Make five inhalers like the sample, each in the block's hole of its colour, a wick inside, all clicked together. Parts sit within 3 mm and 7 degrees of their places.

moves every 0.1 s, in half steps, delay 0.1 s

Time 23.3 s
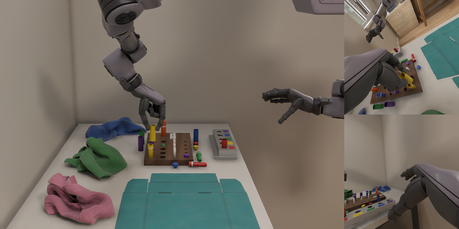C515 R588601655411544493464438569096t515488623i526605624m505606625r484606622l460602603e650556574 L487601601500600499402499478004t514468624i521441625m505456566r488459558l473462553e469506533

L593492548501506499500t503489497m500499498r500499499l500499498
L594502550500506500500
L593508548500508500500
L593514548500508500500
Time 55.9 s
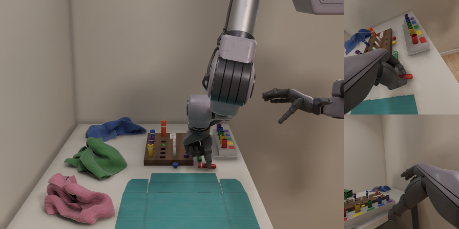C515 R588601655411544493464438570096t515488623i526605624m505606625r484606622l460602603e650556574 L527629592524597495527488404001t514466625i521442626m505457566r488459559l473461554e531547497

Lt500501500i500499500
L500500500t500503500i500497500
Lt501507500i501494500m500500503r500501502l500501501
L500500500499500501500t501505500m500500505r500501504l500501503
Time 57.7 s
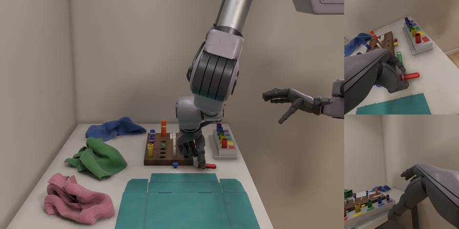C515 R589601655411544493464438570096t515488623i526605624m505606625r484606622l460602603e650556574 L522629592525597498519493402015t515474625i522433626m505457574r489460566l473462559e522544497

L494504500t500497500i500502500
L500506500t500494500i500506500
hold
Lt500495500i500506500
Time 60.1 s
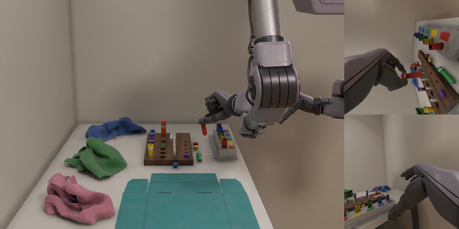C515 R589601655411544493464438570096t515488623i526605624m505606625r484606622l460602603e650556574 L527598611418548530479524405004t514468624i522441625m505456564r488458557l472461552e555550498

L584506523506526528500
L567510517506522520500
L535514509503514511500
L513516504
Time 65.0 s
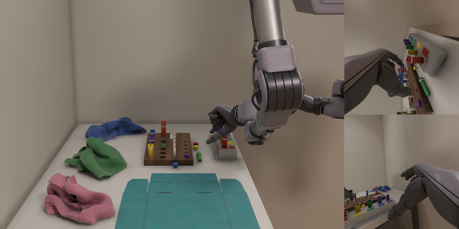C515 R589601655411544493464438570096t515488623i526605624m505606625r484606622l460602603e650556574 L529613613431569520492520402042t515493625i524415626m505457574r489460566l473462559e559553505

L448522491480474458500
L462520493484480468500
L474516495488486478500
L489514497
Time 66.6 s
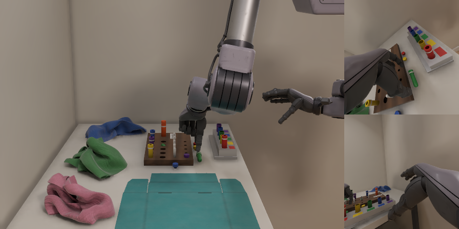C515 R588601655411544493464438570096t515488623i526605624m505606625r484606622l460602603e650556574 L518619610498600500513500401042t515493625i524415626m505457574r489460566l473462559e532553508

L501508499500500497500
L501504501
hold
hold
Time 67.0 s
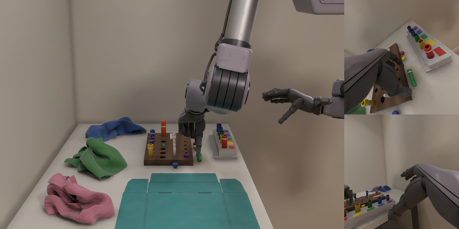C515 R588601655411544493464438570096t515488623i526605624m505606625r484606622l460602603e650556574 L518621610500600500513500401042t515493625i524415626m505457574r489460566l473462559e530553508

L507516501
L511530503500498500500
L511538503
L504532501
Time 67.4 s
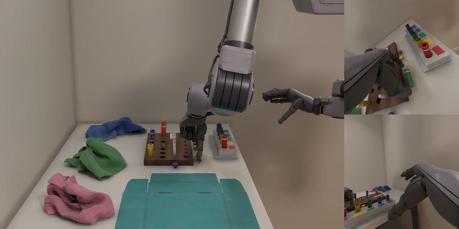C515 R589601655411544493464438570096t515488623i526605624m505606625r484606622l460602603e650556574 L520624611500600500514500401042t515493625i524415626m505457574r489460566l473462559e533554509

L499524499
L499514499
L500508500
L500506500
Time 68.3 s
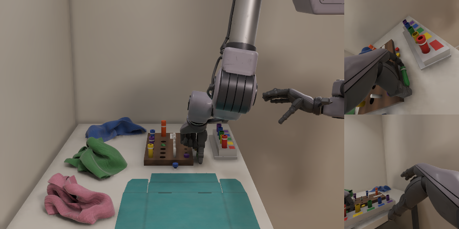C515 R589601655411544493464438570096t515488623i526605624m505606625r484606622l460602603e650556574 L520629611500600500514500401042t515493625i524415626m505457574r489460566l473462559e535555511

Li500504500
Lt500498500i500505500
Li500505500
Li500505500
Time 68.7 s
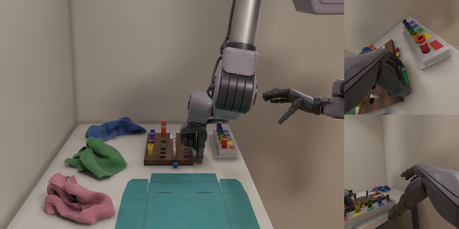C515 R589601655411544493464438570096t515488623i526605624m505606625r484606622l460602603e650556574 L520629611500600500514500401035t515490625i523421626m505457574r489460566l473462559e535555511

Lt500502500i500501500
Lt500497499i500504499
Lt500494499i499505499m500500497r500500497l500500498
L501500499i499506499
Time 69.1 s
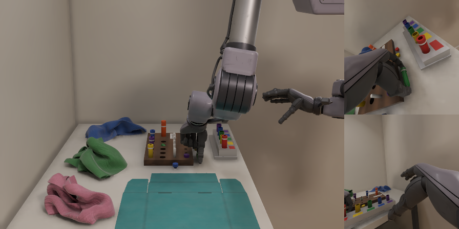C515 R589601655411544493464438570096t515488623i526605624m505606625r484606622l460602603e650556574 L520629611500600500514500401035t515490624i523424626m505457573r489460566l473462559e535555511

L506500489t500494500i499507499m500500497r500500497l500500497
L510500476t501494500m500500497r500500497
L512500470m500500497l500500498
L512500470m500500497r500499498l500499498
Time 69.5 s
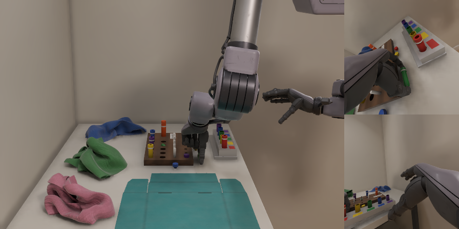C515 R589601655411544493464438570096t515488623i526605624m505606625r484606622l460602603e650556574 L521629608500600500514500401034t514489624i523424625m505457569r489460561l473462556e536554509

L512500470
L512500470
L512500470
L512500473
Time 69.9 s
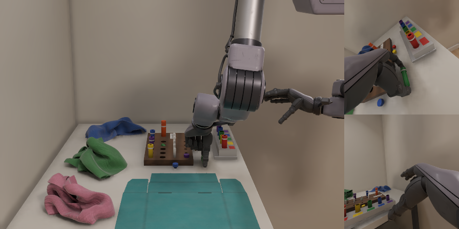C515 R589601655411544493464438570096t515488623i526605624m505606625r484606622l460602603e650556574 L524629601500600500514500401034t515489624i523424625m505457567r488459560l473461554e538552504

L508500480
Lt501495500i500505500m500499500r500500499l500500499
Lt500498500i500502500m500499500l500500499
L500500500t500501500i500499500m500501500r500500501l500500501
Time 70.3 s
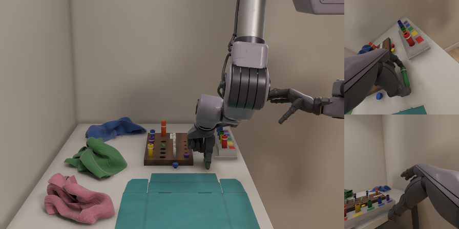C515 R589601655411544493464438570096t515488623i526605624m505606625r484606622l460602603e650556574 L525629598500600500514500401034t515489624i523424626m505456567r488459559l473461554e540551500

Lm500501500r500500501l500500501
Lt500501500i500499500
Lt500501500i500499500
Lt500503500i500497500
Lt500505500i501492500m500500502r500500502l500500501
Lt501503500m500500505r500501504l500501503
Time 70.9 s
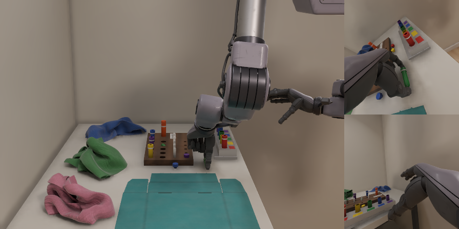C515 R589601655411544493464438570096t515488623i526605624m505606625r484606622l460602603e650556574 L525629598500600500514500401037t514492624i523422626m505457567r488459560l473461555e540551500

Lt501500500m500500506r500501504l500501504
L500498500m500499504r500501503
L500490500t500499500m500499502r500500502l500500502
L500480500m500500501
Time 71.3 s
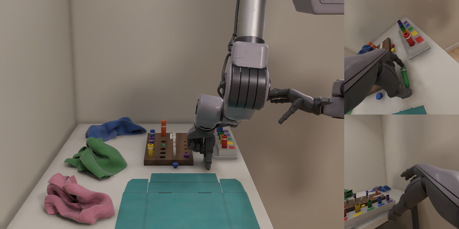C515 R589601655411544493464438570096t515488623i526605624m505606625r484606622l460602603e650556574 L525629598500600500514500401043t515494624i524415626m505457573r489460564l473462558e540551500

L500470500m500500501r500500501
L500462500
L500466500
L500476500
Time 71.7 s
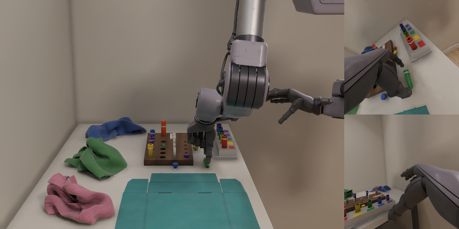C515 R589601655411544493464438570096t515488623i526605624m505606625r484606622l460602603e650556574 L525624598500600500514500401043t515493624i524415626m505457574r489460566l473462559e539549498

hold
L500496500
hold
hold
L501498504497516497500t500499500i500502500
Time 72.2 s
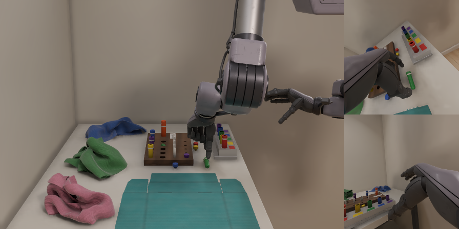C515 R589601655411544493464438570096t515488623i526605624m505606625r484606622l460602603e650556574 L525620598500600500514500401043t515493624i524415626m505457574r489460566l473462559e538549497

L500498508493534493500t500496500i500505500
L496496513489550489500t500492500i499508500
L497496514484562487500t500490500i499510500
L500496514483568486500t500490500i499511500
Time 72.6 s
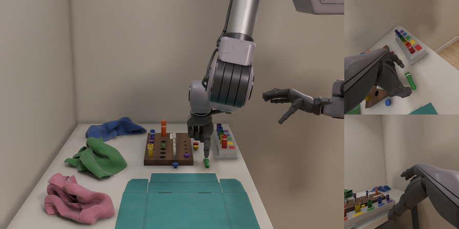C515 R589601655411544493464438570096t515488623i526605624m505606625r484606622l460602603e650556574 L525620599504600495494495400036t515490624i524420626m505457574r489460566l473462559e528548500

L500496517484568485500t500492500
L499498516484568485500t500492500i500505500
L499498516484568485500t500501500i500503500
L502498516483568483500t500497499i499508498m500500498r500500498l500500498
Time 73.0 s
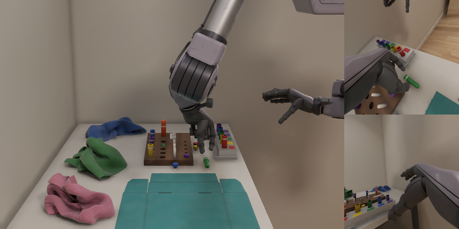C515 R588601655411544493464438570096t515488623i526605624m505606625r484606622l460602603e650556574 L525620602507598481449488415020t515478624i522430626m505457574r489460566l473462559e511548513

L502498516484566485500t500499500i500502500m500500501r500500501l500500501
L502498516484564485500t500496500m500500501r500500501l500500501
L503500514486562486500t500499500i500499500m500500501r500500501l500500501
L502500513487550490500t500495499i500505499m500500497r500500497l500500498
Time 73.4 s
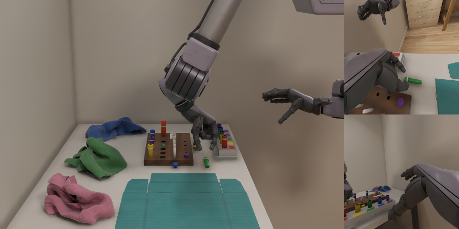C515 R588601655411544493464438570096t515488623i526605624m505606625r484606622l460602603e650556574 L526619604505594468414487450016t515476624i522434625m505457574r489460566l473462560e509552532

L503502508489538492500t500499500i500499500m500499500r500500499l500501500
L501508504493522496500t500498500i500502500m500500499l500500499
L500512500t499501501i500496501m500500502r500500502l500500501
Lr500500501
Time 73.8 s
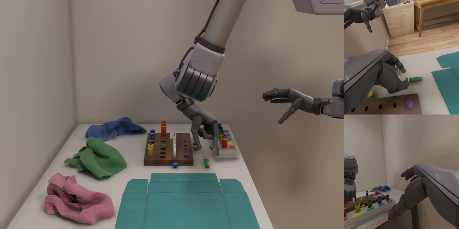C515 R589601655411544493464438570096t515488623i526605624m505606625r484606622l460602603e650556574 L526620606501592460403491476013t515474624i522435625m505456573r489460565l473463559e515555546

Lt500501500m500500501
hold
hold
L501518496
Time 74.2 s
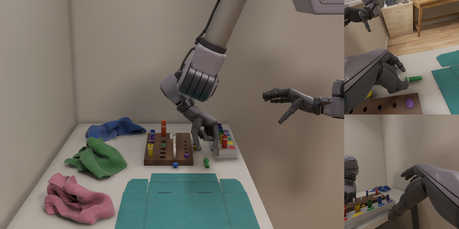C515 R589601655411544493464438570096t515488623i526605624m505606625r484606622l460602603e650556574 L526621605500592460403490477015t515474624i522433626m505456574r489460566l473463559e516555546

L503534491
L504538493
L503532497
L499524501
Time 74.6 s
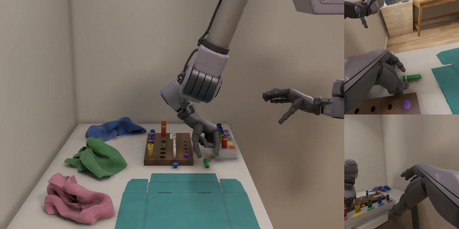C515 R589601655411544493464438570096t515488623i526605624m505606625r484606622l460602603e650556574 L526626604500592460403490477015t515475624i522433626m505456574r489460566l473463560e518556547

L500516500t500499500i500502500
L500508500t500495500i500506500
L500504500
Li500506500
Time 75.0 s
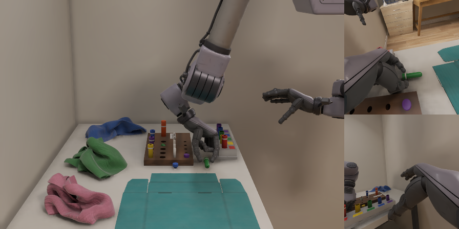C515 R589601655411544493464438570096t515488623i526605624m505606625r484606622l460602603e650556574 L526630604500592460403490477010t515472624i522436626m505456574r489460566l473463560e520557548

Lt500497500i500506499
Lt500497500i500506499
Lt500500499i500502499
Lt501495498i500505498m500500498r500500499l500500499
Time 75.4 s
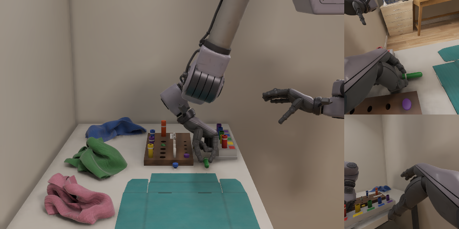C515 R589601655411544493464438570096t515488623i526605624m505606625r484606622l460602603e650556574 L526630604500592460403490477006t515470624i521441626m505456574r489460566l473463560e520557548

Lt501493498i500507498m500500497r500500497l500500497
Lm500500497
Lm500500497r500500497l500500497
Lm500500497r500500497l500500498
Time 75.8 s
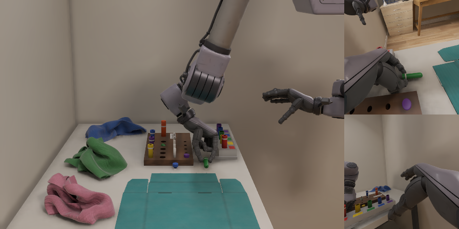C515 R589601655411544493464438570096t515488623i526605624m505606625r484606622l460602603e650556574 L526630604500592460403490477005t515469624i521442626m505456571r489460563l473463557e520557548

Lm500500497r500500497l500500498
hold
Lm500500497r500499498l500499498
L500492500
L500480500
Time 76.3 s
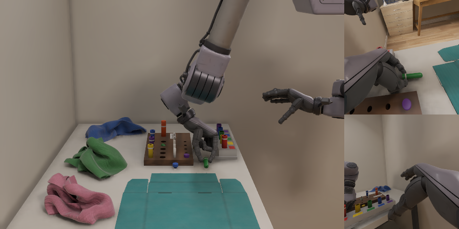C515 R589601655411544493464438570096t515488623i526605624m505606625r484606622l460602603e650556574 L526630604500592460403490477005t515469624i521442626m505456567r489460560l473462554e520557548

L501456504506500500500m500499498r500499498l500499499
L504432510516500498500
L509418520533502498500
L516416529548504497500
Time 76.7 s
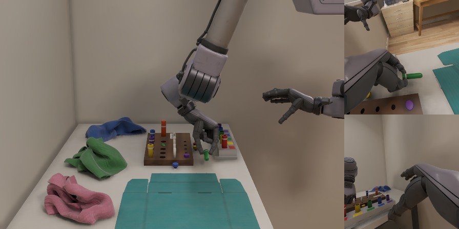C515 R589601655411544493464438570096t515488623i526605624m505606625r484606622l460602603e650556574 L527621606500594465403491476006t515469624i521442626m505455565r488458557l473461553e516555544

L520428537559506494500
L522440541564508492500
L522454541565506493500
L523466542565506493500
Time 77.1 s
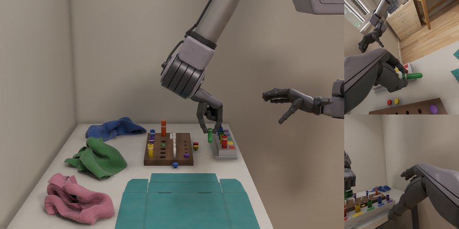C515 R588601655411544493464438570096t515488623i526605624m505606625r484606622l460602603e650556574 L530606614503600503402503479006t515469624i521442626m505455564r488458557l472461552e505549531

L522474544568506493500
L522478546569506495500
L520484545566506495500
L522488544566506495500
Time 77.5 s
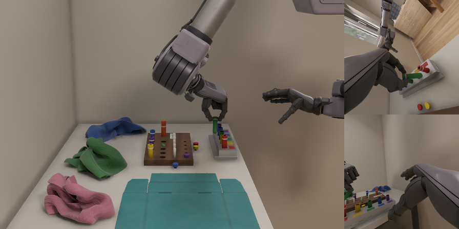C515 R588601655411544493464438570096t515488623i526605624m505606625r484606622l460602603e650556574 L535600625507588547402514488006t515469624i521442626m505455564r488458557l472461552e502545523

L520496542565506493500
L519502541561506495500
L515508537549504498500
L512510528538504498500
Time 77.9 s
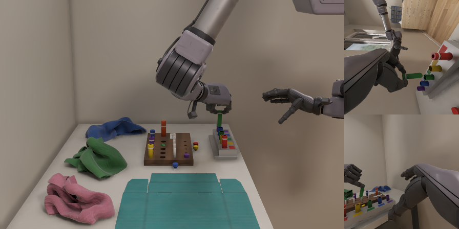C515 R589601655411544493464438570096t515488623i526605624m505606625r484606622l460602603e650556574 L540598635513559580402521500006t515469624i521442626m505455564r488458557l472461552e504547522

L506514514521502498500
L501514504
L500510500
hold
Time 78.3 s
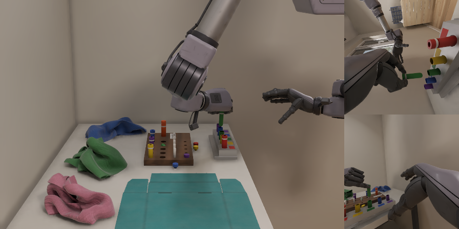C515 R588601655411544493464438570096t515488623i526605624m505606625r484606622l460602603e650556574 L541600639514544589402521505006t515469624i521442626m505455564r488458557l472461552e507549525

L500500500
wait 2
L503504500
L503510500
L504512501
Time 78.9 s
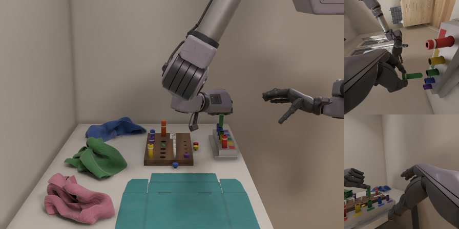C515 R588601655411544493464438570096t515488623i526605624m505606625r484606622l460602603e650556574 L541600639514544589402521505006t515469624i521442626m505455564r488458557l472461552e508549525

L504512501
L503510500
hold
L500506500
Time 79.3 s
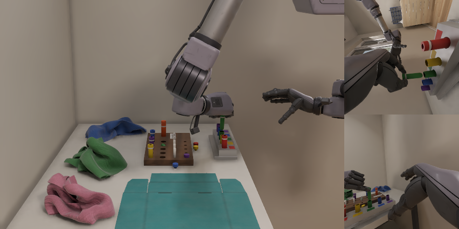C515 R589601655411544493464438570096t515488623i526605624m505606625r484606622l460602603e650556574 L542603639514544589402521505006t515469624i521442626m505455564r488458557l472461552e509551525

L500510500
L500512500
L500512500
L500512500
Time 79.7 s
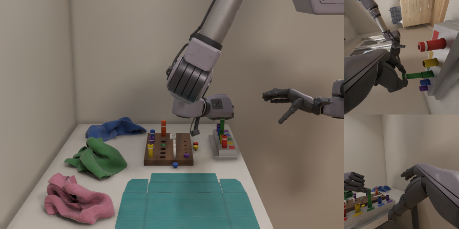C515 R589601655411544493464438570096t515488623i526605624m505606625r484606622l460602603e650556574 L542604639514544589402521505006t515469624i521442626m505455564r488458557l472461552e510551526

L500514500500500497500
L499514499
L497512500500500497500
L497510500501500499500
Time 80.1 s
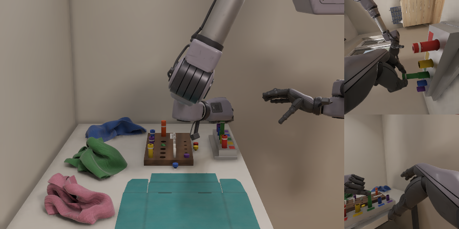C515 R589601655411544493464438570096t515488623i526605624m505606625r484606622l460602603e650556574 L542607639515544589403523505006t515469624i521442626m505455564r488458557l472461552e511552527

L499510501500500497500
L499512499500500497500
L499512499
L499514499501500499500t502495499
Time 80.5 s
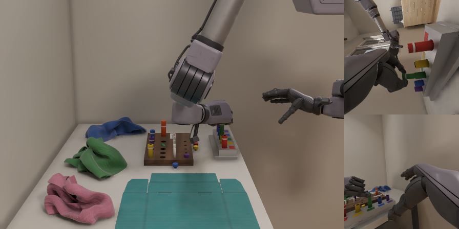C515 R589601655411544493464438570096t515488623i526605624m505606625r484606622l460602603e650556574 L542609639515543589403524505006t515469624i521442626m505455564r488458557l472461552e512552529

L499510501t501498500i500503499
L499508501501500499500t499500500i500499500
L500506500t499500500
L501508499t500501500i500499500
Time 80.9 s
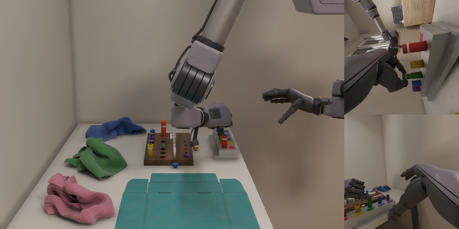C515 R589601655411544493464438570096t515488623i526605624m505606625r484606622l460602603e650556574 L541612639516542589403525505007t515470624i521441626m505455564r488458557l472461552e512553530

Li500499500
L500502500t500502500i500498500
Lt500505500i500494500m500500502r500500501l500500501
Li501493500m500501505r500501505l500501504
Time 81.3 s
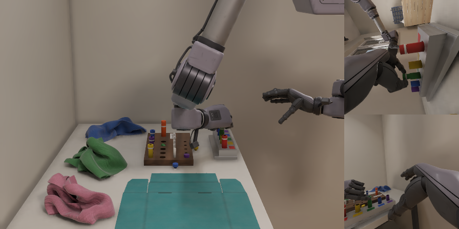C515 R589601655411544493464438570096t515488623i526605624m505606625r484606622l460602603e650556574 L542613639516542589403525506009t514471624i522439626m505455564r488458557l472461552e513553530

Lm500501507r500502506l500501505
Lt501500500r500501506l500501504
L500488500m500500504r500500504l500501503
L500472500m500500503
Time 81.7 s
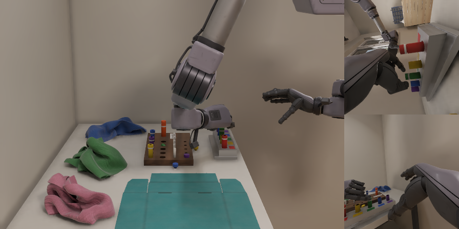C515 R589601655411544493464438570096t515488623i526605624m505606625r484606622l460602603e650556574 L542613639516542589403525505016t515475624i522432626m505456571r489460563l473462557e513553530

L479468488487500502500
L450476474473502505500r500500501l500500501
L425484460459502508500
L412488456453500511500
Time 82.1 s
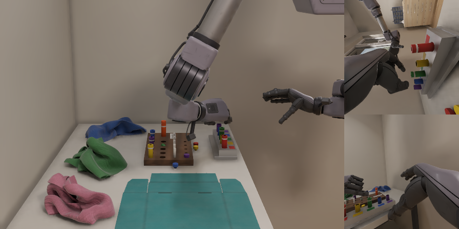C515 R589601655411544493464438570096t515488623i526605624m505606625r484606622l460602603e651556574 L537608636516550585403524504015t515475624i522432626m505456574r489460566l473463559e506549527

L407490452451500511500
L405492452449500509500
L407494455449500509500
L407494455449500509500
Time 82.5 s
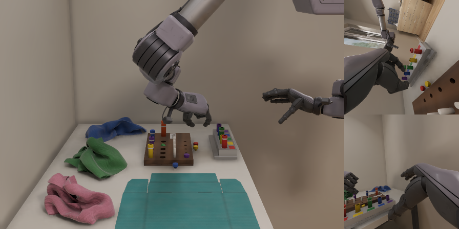C515 R589601655411544493464438570096t515488623i526605624m505606625r484606622l460602603e650556574 L521607627513574566402519498015t515475624i522432626m505456574r489460566l473463560e489535525

L409496453449500509500
L409498453449502509500
L412500456452502509500
L416500460455500509500
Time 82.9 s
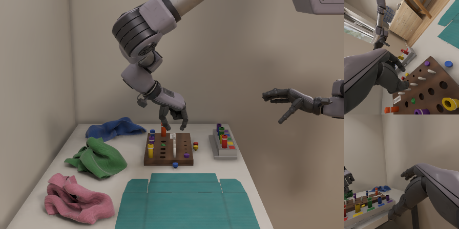C515 R588601655411544493464438570096t515488623i526605624m505606625r484606622l460602603e650556574 L499606614507595531401509493015t515475624i522432626m505456574r489460566l473463560e478524530

L429502464461500509500
L446504472468502508500
L467508482479502505500
L487512493
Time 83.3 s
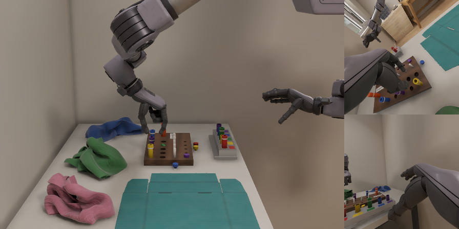C515 R588601655411544493464438570096t515488623i526605624m505606625r484606622l460602603e650556574 L484607606501600504400501492015t515475624i522432626m505456574r489460566l473463560e477523536

L499512499
hold
hold
hold
